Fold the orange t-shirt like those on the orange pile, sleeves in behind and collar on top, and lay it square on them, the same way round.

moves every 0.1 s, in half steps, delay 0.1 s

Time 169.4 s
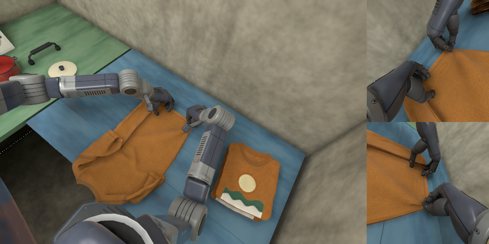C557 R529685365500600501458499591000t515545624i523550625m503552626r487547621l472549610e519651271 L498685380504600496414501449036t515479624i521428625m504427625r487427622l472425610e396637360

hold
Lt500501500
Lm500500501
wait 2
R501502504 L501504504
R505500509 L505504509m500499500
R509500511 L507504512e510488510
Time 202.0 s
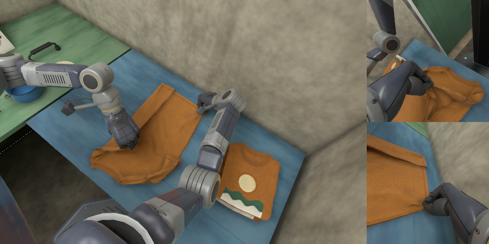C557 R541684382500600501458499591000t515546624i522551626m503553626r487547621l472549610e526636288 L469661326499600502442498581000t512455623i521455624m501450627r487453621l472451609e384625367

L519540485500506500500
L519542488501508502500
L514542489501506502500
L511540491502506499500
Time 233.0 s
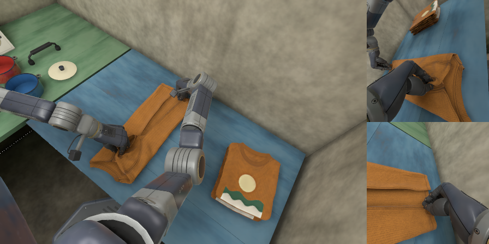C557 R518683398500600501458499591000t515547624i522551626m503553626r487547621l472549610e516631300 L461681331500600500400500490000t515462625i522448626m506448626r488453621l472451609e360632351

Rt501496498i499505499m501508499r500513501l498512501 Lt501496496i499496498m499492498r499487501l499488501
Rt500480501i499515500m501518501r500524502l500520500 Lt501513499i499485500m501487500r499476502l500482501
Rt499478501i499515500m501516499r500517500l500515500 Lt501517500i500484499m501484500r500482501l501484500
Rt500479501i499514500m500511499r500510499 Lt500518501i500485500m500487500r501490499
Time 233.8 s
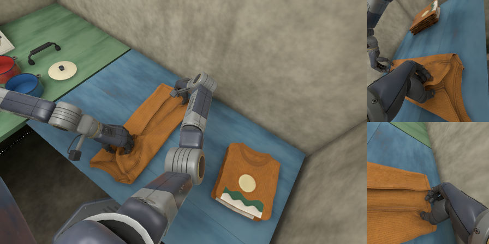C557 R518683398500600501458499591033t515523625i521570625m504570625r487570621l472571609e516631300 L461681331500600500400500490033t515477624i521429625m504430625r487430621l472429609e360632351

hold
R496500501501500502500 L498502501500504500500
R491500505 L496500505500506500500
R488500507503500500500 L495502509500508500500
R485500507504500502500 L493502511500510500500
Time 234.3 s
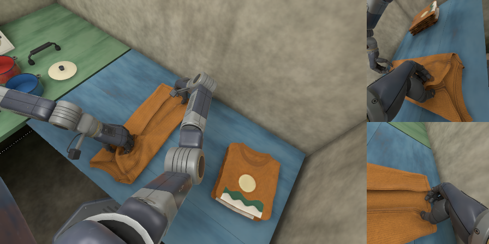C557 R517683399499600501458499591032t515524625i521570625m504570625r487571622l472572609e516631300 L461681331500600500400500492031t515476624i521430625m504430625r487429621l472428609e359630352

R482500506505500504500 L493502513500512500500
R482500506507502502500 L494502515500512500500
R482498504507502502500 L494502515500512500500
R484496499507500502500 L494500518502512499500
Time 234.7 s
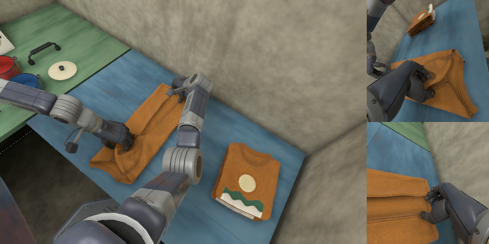C557 R513683401498600505459495591032t515524625i521570625m504570625r487571622l472572609e514632300 L459682335500600500400500501031t515476624i521430625m504430625r487429621l472428609e358624356

R489492496504502502500 L492498522502512499500
R495490494501506502500 L490498523500514500500
R495488491498506501500 L493498521500514500500
R497486490498506501500 L496496518500510500500
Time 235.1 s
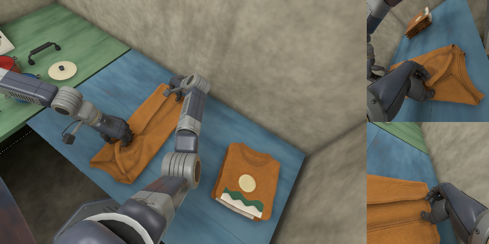C557 R511681401496600508461491592032t515524625i521570625m504570625r487571622l472572609e514635298 L457681339500600500401500511031t515476624i521430625m504430625r487429621l472428609e358614361

R497482490498506501500 L497490512498502501500
R497482487498506501500 L499484508497494500500
R499480486500506500500 L502478506497492500500
R499480486499506498500 L501472504498492501500
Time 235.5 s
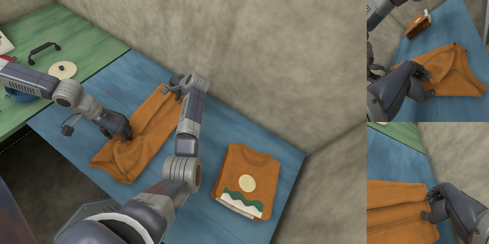C557 R510677399496600507465492593032t515524625i521570625m504570625r487571622l472572609e514637296 L457679343500600499401500513031t515476624i521430625m504430625r487429621l472428609e358608363

R499480486497504500500 L501470502498492501500
R500482487498504501500 L501470502497492500500
R502482486 L500472500497492500500
R503484488500502500500 L500476500500494500500e498484504
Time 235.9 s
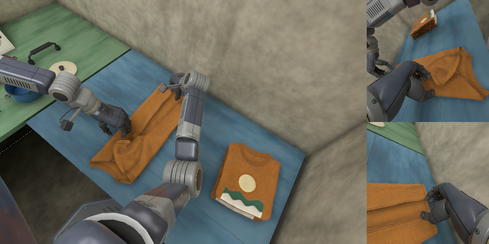C557 R510673396496600506469493595032t515524625i521570625m504570625r487571622l472572609e515639294 L457672344500600497400500507031t515476624i521430625m504430625r487429621l472428609e357606363

R501492492500502500500 L500486500
L500496497500500500500
hold
hold
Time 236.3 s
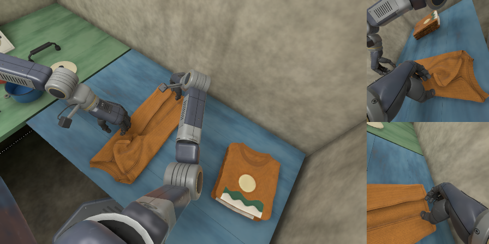C557 R510671394496600506470493595032t515524625i521570625m504570625r487571622l472572609e516639292 L457668344500600497400500504031t515476624i521430625m504430625r487429621l472428609e357604364

B499500500
B491497500
B477493500
R499496493 B467490500
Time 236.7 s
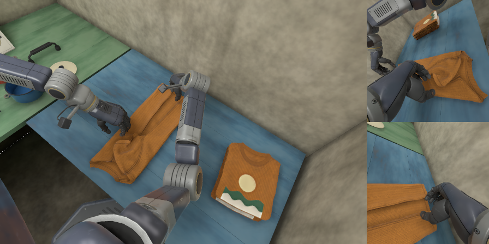C557 R510671393496600506470493595032t515524625i521570625m504570625r487571622l472572609e515639291 L457669342500600496400500504031t515476624i521430625m504430625r487429621l472428609e356604363

B468490500
B479493500
hold
hold
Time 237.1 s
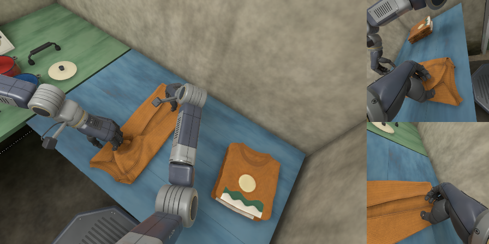C557 R506670379496600507470492595032t515524625i521570625m504570625r487571622l472572609e512639278 L453668328500600497400500504031t515476624i521430625m504430625r487429621l472428609e353604350

hold
hold
hold
hold
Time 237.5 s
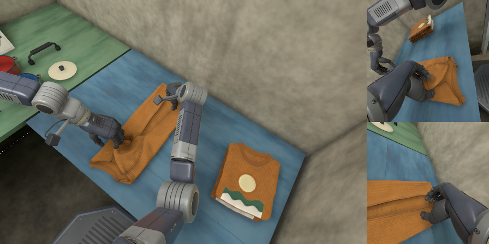C557 R507670381496600506470493595032t515524625i521570625m504570625r487571622l472572609e512639279 L454668330500600497400500505031t515476624i521430625m504430625r487429621l472428609e353604350

hold
hold
hold
hold
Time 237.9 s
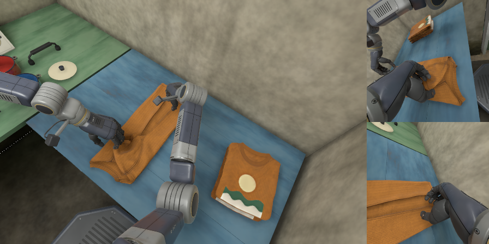C557 R507671381496600506470493595032t515524625i521570625m504570625r487571622l472572609e512639279 L454668330500600497400500505031t515476624i521430625m504430625r487429621l472428609e353604350

R496498482500502500500 L498502497500496500500
R494496466498504501500 L496502498499494498500
R491494456498506501500 L495500496499492498500
R490492452500508503500 L494500495499490498500
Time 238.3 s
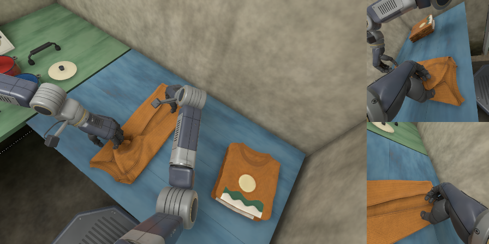C557 R506670376496600506472493596032t515524625i521570625m504570625r487571622l472572609e512642276 L453668330501600496400501501031t515476624i521430625m504430625r487429621l472428609e352605349

R488494449500508503500 L494502495499490498500
R487494444498508501500 L492502496500490500500
R483494439498508501500 L491502495500488500500
R482496438497510502500 L489502493499488498500
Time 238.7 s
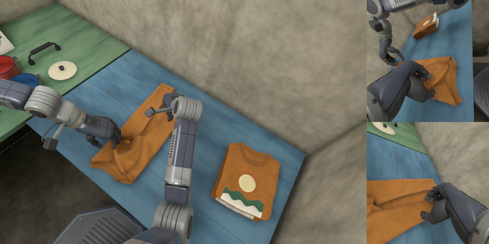C557 R503668365495600506478493597032t515524625i521570625m504570625r487571622l472572609e510649267 L452668330501600496400501493031t515476624i521430625m504430625r487429621l472428609e349607347

R480496435497510502500 L489502493499488498500
R477496434498510501500 L491504495499486498500
R474498434500510503500 L489504493499486498500
R471500434498510504500 L488504491500486497500
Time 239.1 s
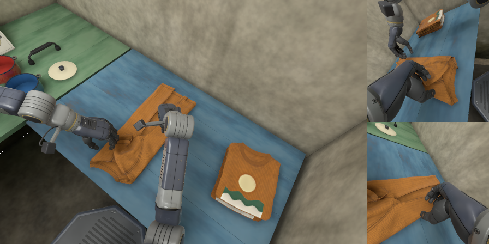C557 R499667352494600505485494599032t515524625i521570625m504570625r487571622l472572609e505656257 L450669329503600495401502485031t515476624i521430625m504430625r487429621l472428609e346612342

R468502433497510502500 L488504491500486497500
R466502433498510501500 L488504491499486498500
R464504431500510503500 L488504491499486498500
R463508430500510503500 L487504490499486498500
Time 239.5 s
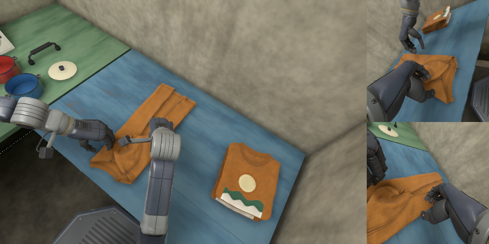C557 R491667336492600506494494600032t515524625i521570625m504570625r487571622l472572609e497661246 L447669327506600495404504473031t515476624i521430625m504430625r487429621l472428609e342617336

R463508433501510502500 L488504491499486498500
R462510435501510502500 L488506491499486498500
R463512440500510503500 L488508491499486498500
R465512446498508501500 L488510491499488498500
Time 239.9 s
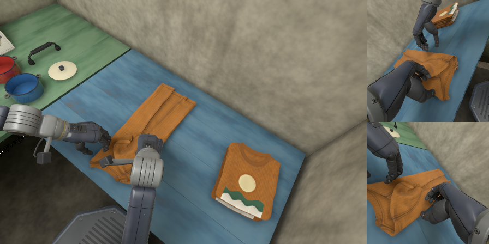C557 R484668323491599507501493600032t515524625i521570625m504570625r487571622l472572609e484664231 L445670325508600494407505464031t515476624i521430625m504430625r487429621l472428609e339621329

R469512453500508500500 L488516491499488498500
R472516458501508502500 L489520493499488498500
R474522467 L491522492500490497500e489508473
R476526473500502500500 L491524492500492497500e491500479
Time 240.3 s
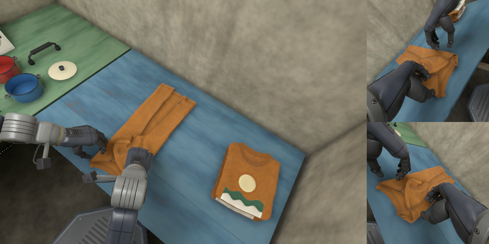C557 R477671312490599508509493599032t515524625i521570625m504570625r487571622l472572609e473662217 L442673324510599494411506454031t515476624i521430625m504430625r487429621l472428609e336625321

R481532479 L491522492500492500500e492500483
R485532484 L492518493500492500500e494500489
R490522490 L496512495
hold
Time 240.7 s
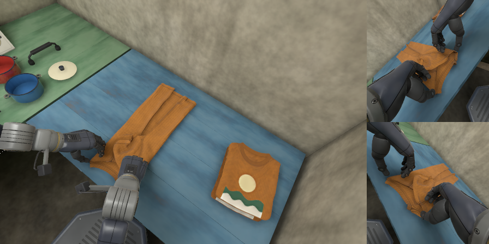C557 R473677308490599508509493599032t515524625i521570625m504570625r487571622l472572609e466658207 L441677322511599495414507449031t515476624i521430625m504430625r487429621l472428609e334625317

hold
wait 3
R503502500
hold
hold
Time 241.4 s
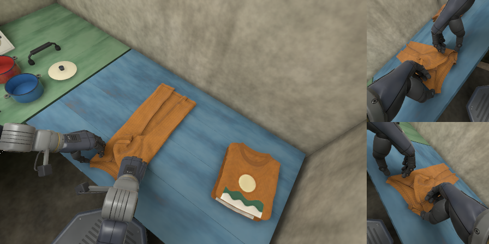C557 R473677308491599508509493599032t515524625i521570625m504570625r487571622l472572609e465657207 L441678322511599495414507449031t515476624i521430625m504430625r487429621l472428609e334625317

hold
R499506498 L499506498
R499512498 L499512498e499492508
R499516498 L499516498e501490514
R499516498 L499516498e501492512
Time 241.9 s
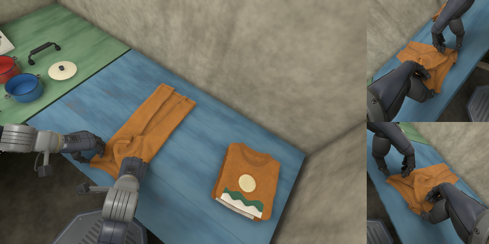C557 R473679308491599508509493599032t515524625i521570625m504570625r487571622l472572609e465657206 L441679322511599495414507449031t515476624i521430625m504430625r487429621l472428609e334625317

R499518498 L499518498e502496509
R500518497 L499518498e502496509
R500518497e488494494 L499518498e503496510
R499518498 L499518498e502496509
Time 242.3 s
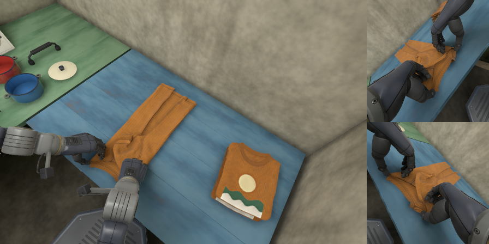C557 R472682307491599508509493599032t515524625i521570625m504570625r487571622l472572609e464656205 L440682322511599495414507449031t515476624i521430625m504430625r487429621l472428609e334623320

R499516498 L500516497
R499512498 L500512497
R499508498 L499508498
hold
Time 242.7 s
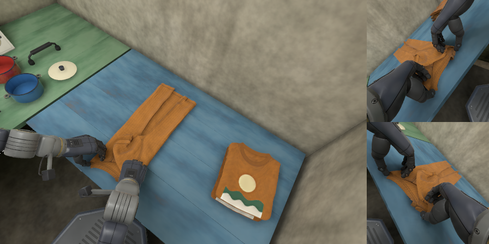C557 R472685307491599508509492599031t515524625i521570625m504570625r487571622l472572609e462655204 L440685322511599495414507449031t515476624i521430625m504430625r487429621l472428609e335623321

hold
Rt500506500i500496500m500495500r500495500l500495500 Lt500495500i500505500m500504500r500504500l500505500
L500506500
Ri500496500r500495500l500495500 Li500505500m500504500r500504500l500505500
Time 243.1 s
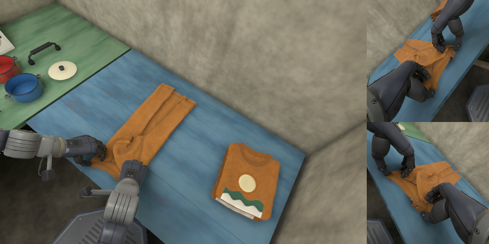C557 R472685308491599509509492599027t515526625i521568625m504568625r487569622l472570609e462655203 L440685322512599495414508449027t515474624i521432626m504431625r488431621l472430609e334623320

Rt500505499i500496500m500496500r500495500l500495500 Lt500496500i500506500m500504501r500504500l500505500
Ri500496500m500496500r500495500l500495500 Lt500496500i500506500m500504501r500504500l500505500
Rt500504500i500496500m500496501r500494500l500495500 Li500506499m500504500r500504500l500505500
Ri500495500m500496500r500494500l500495500 L497508500498500501500t500496500i500507499m500505500r500504500l500505500
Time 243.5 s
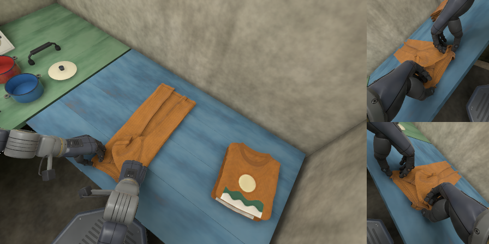C557 R472685308491599509509492599017t515532624i521563625m504563625r487563622l472564609e462655203 L441685322512599495414508449018t515470624i521438626m504435625r488436621l472437609e335624320

Rt499503500i500495500m500496500r500494500l500495500 Lt500496500i500506500m500505500r500504500l500505500
Rt499504500i500495500m500496500r500494499l500495500 Lt499495500m500502500r500504500l500505500
Rt500504500i500495500m500496501r500494499l501495500 Lt499495500i500505500m500499500r500505500l500505500
Rt500504500i500495500m500496501r500494500l501495500 Lt499495500i500507499r500505500l500505500
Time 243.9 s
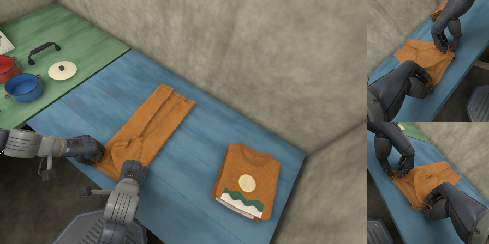C557 R472685308491599509509492599010t515534624i521559625m504560625r487557622l472558609e462655204 L441685322512599495414508449011t516467625i521443626m504438625r488440621l472442609e335623321

Rt500505500i500494500m500496500r500495500l500495500 Lt499494500i500507499r500505500l500505500
Rt500506500i500494500r500494500l500495500 Lt499494500i500508499r500505500l501505500
Rt500507500i500493499m500500499r501494499l500495500 Lt499493499i500507498r500505500l501505500
Rt500509499i500492498m500501500 Lt499492499r500505500
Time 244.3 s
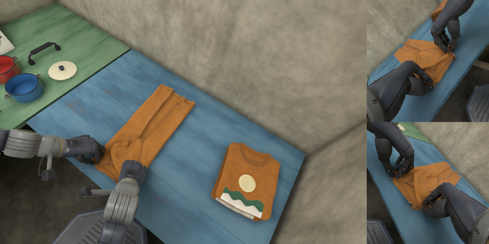C557 R472684308491599509509492599004t515537626i522554627m504557625r487551622l472551609e462655204 L440685321512599495414508449005t516462626i521447626m504437625r487447622l472449609e334623321

Rt500510497i499493498m500498500l500499500 Lt500490497i499506498m500501500r500502500l500498500
Rt502523490i498486494m500494498 Lt502476491i498512496m500505499
Rt504535482i497480491m501490496 Lt504466483i498516492m500509497l500498500
Rt504539479i497477489m501489495 Lt506464480i498519490m500510496
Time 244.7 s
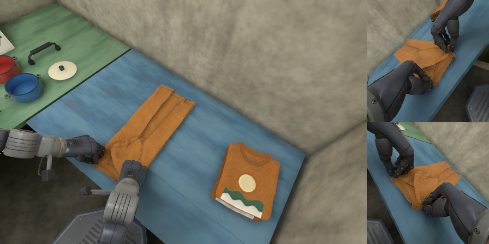C557 R472684308491599509509492599000t515539625i522553626m504556625r488548622l472549609e462655204 L440685321512599495414508449000t513457624i520451625m504438625r487450622l473448609e334623321

R500508500t504538480l500499500 L501506502t507467482r500501500
R500508503 L502506503t508471484i498517491
R501508504 L504506505
R501508504 L505506504
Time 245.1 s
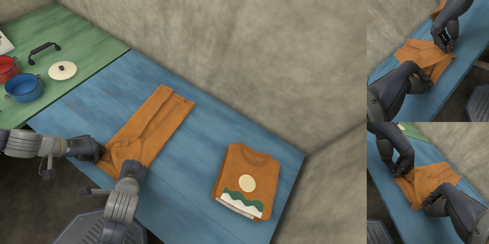C557 R472684308491599509509492599000t515540625i521553626m504555625r488548622l472549609e463656204 L441685322512599495414507449000t511451622i521456623m504437624r487450622l473449609e335623321

R501508504 L505506504
R501508504 L505506504
R502508506 L504506505
R502508506 L504506505
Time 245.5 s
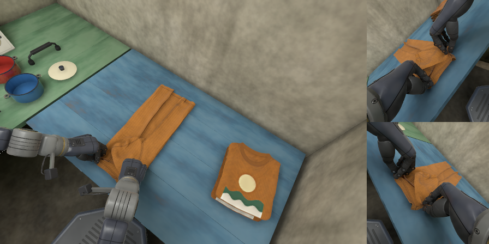C557 R472684309491599508509492599000t515540625i521553626m504555625r488547621l472549609e463656205 L442685322512599495414507449000t511451622i521456623m503437624r487450622l473449609e336624322

R502508506 L505506504
R502508506 L505506504
R501508504 L505506504
R501508504
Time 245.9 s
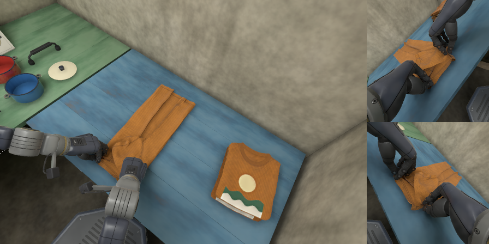C557 R472684310491599508509492599000t515540625i521553626m504555625r488547621l472549609e464657206 L443685323512599495414507449000t511451622i521456623m503437624r487451622l473449609e337625323

L502506503
hold
hold
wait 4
R502500503 L502498506
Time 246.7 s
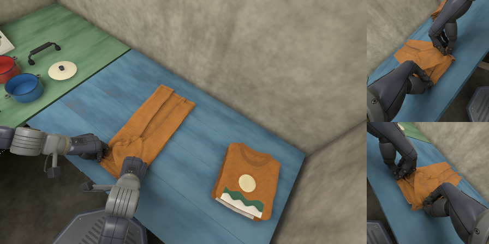C557 R472684311491599508509492599000t515540625i521553626m504555625r488547621l472549609e465657207 L443685323512599495414507449000t511451622i521456623m503437624r487451622l473449609e337625323

R506490508 L507490512
R509482511 L511482517m501510497
R510478513 L511478517t508474485
R511476514 L512474519
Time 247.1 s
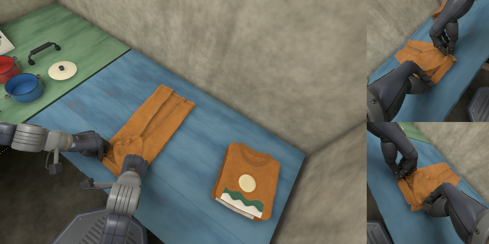C557 R473683312491599508509493599000t515541625i521554627m504555625r488547621l472549609e467659210 L444683325511599494414507449000t511450622i521456623m503437625r487451622l473449609e338624326

R512474516 L514474522
R515474519 L515474526502500499500
R517474522502500499500 L516474528
R517474525 L518472529502500499500
